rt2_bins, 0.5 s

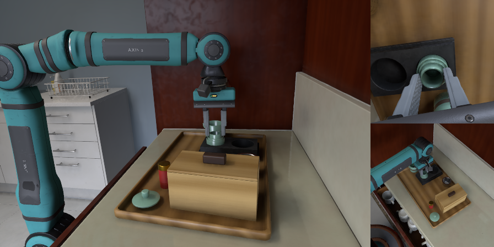R 627 111 73, 0 0 -100, -100 -9 0, 34. Camera 736 -555 311, -27 91 -30, 96 27 -6

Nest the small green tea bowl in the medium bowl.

0 128 128 125 128 128 128 188
